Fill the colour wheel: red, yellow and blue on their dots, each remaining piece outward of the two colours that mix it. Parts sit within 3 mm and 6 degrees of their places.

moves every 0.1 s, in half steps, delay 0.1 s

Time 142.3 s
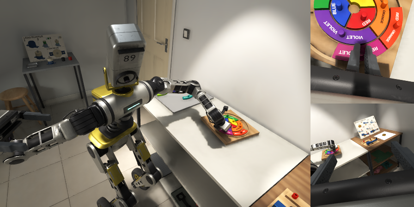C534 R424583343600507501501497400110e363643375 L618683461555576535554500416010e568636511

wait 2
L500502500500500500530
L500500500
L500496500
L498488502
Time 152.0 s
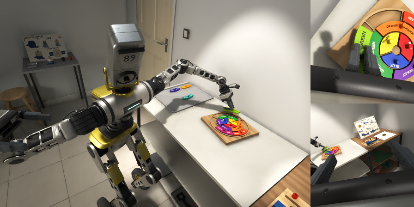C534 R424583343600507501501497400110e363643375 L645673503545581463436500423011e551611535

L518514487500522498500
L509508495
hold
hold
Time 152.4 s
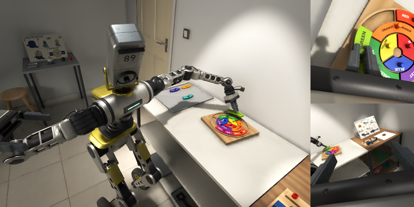C534 R425583343600507501501497400110e363643375 L650676500538581455423500436011e558618529

hold
L498510500502500502500
L498520500
L500526500
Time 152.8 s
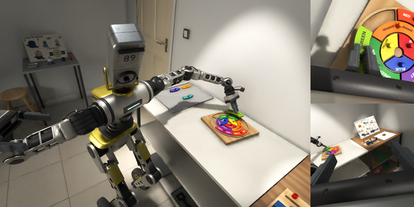C534 R424583343600507501501497400110e363643375 L649677500537581456423500436011e558618529

L502524502
L500522502
L500518500
L500516500
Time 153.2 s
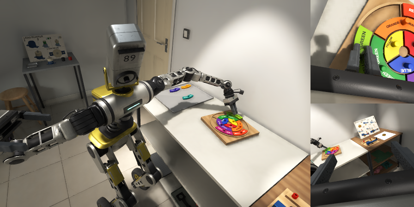C534 R424583343600507501501497400110e363643375 L649682500537581456423500436011e559620528

L500512500
L500506500
hold
hold
L500502500502500502529
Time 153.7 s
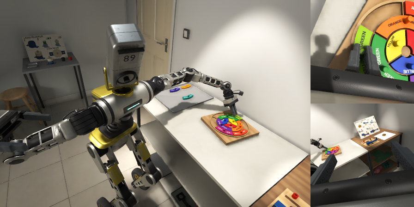C534 R424583343600507501501497400110e363643375 L650684500538581455423500436011e559620527

L500500500
L500496500
L500488500
L500472500
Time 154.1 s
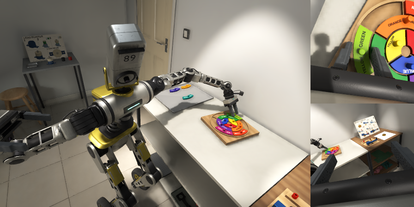C534 R424583343600507501501497400110e363643375 L649683500537582456423500436040e559621527

L500458500
L500454500
L500460500
L500476500
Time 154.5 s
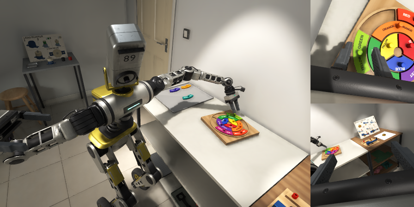C534 R424583343600507501501497400110e363643375 L650675500537582456423500436040e558618528

hold
hold
hold
B499500505
B496500518
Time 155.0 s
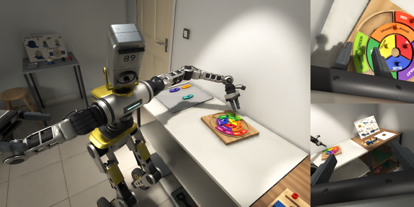C534 R424583343600507501501497400110e363643375 L649673500537582456423500436040e558618529

L500500502 B492500535
L499498504 B488499550
R502500500 L499498504 B485499560
B485499564
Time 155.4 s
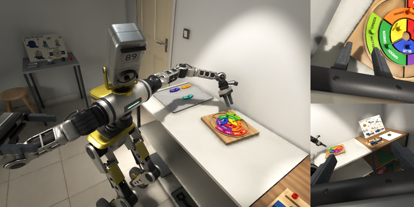C534 R432583342599507510511497401110e367643368 L641673520541582460430500429040e547618540

L500500502 B486500561
B489500550
B492500535
L501500496 B496499517
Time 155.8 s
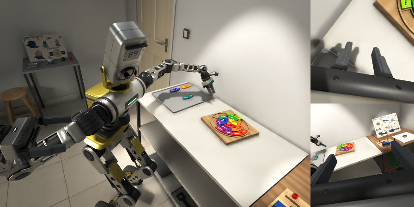C534 R446583343596507528528497404110e377642357 L620673555547582467443500418040e524618558

R498500500
L503500496
hold
R500500500
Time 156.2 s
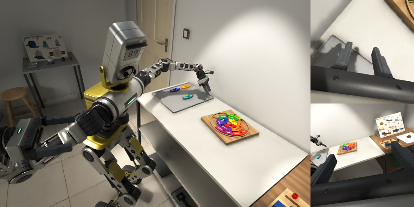C534 R448583343595507531531497405110e379643355 L616673560548582469446500416040e520618560

L500500500
hold
hold
L495500503500488500500
L489500504500476500500
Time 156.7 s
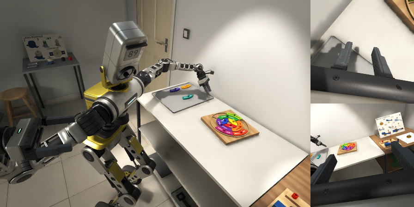C534 R448583343595507531531497405110e379643355 L616673560549582469447500415040e520618560

L480500509500460500500
L474502510500446500500
L472504511500442500500
L472502511500440500500
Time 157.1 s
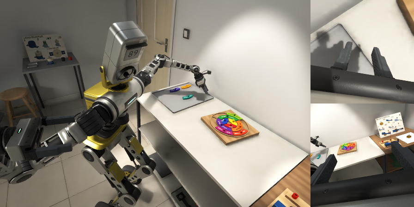C534 R448583343595507531531497405110e379643355 L611673561556582487477500403040e512611563

L472500509500440500500
L472500509498440498500
L472502511498438498500e494478497
L472504511500436500500e498496500
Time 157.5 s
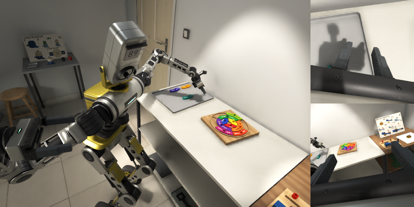C534 R448583343595507531531497405110e379643355 L605673564557581512520500402040e508601563

L471502513500436500500
L469502513500436500500
L467502513500436500500
L468502511500438500500
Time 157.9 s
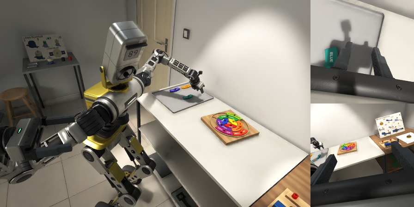C534 R448583343595507531531497405110e379642355 L599674566546581536562500422040e509602563

L468504511500438500500
L468504509500436500500
L468502511500436500500
L468502511500438500500
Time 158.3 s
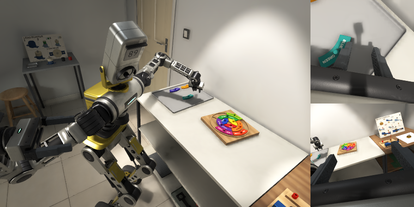C534 R448583343595507531531497405110e379643355 L592674568525581553591500458040e513607563

L468504509502438500500
L466504508502438500500
L466504508500438500500
L468506509500438500500
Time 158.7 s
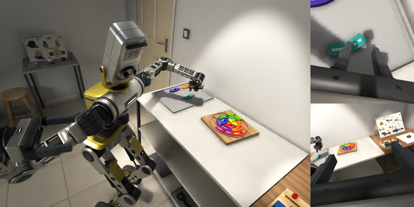C534 R448583343595507531531497405110e379643355 L585675570499581559600499503040e518615561

L470512507500442502500
L473518505500450502500
L481526503500464500500
L489532502502478500500
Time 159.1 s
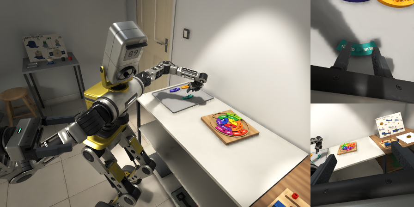C534 R448583343595507531531497405110e379643355 L579678572475581553591500542040e522621559

L494526501
L498510500500498500500
L500500500
hold
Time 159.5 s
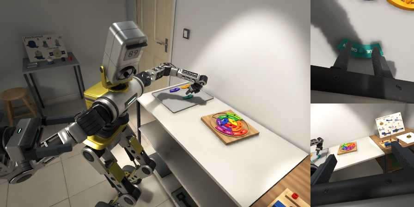C534 R448583343595507531531497405110e379643355 L578682572472581552587500548040e524624557

hold
hold
hold
L502500500
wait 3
L499514504
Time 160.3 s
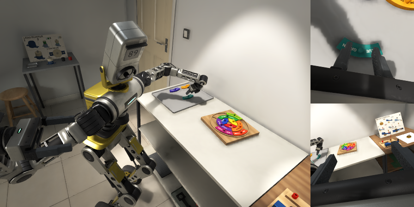C534 R448583343595507531531497405110e379643355 L578682572472581552588500548040e524624557

L499530508
L497534508
L500528502
L500516500
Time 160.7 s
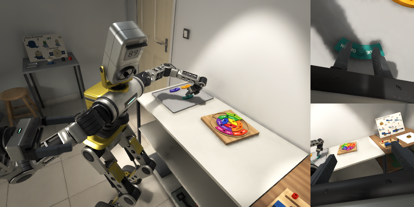C534 R448583343595507531531497405110e379643355 L578687573472581552588500548040e524626557

L500506500
hold
L500500500500500500487
hold
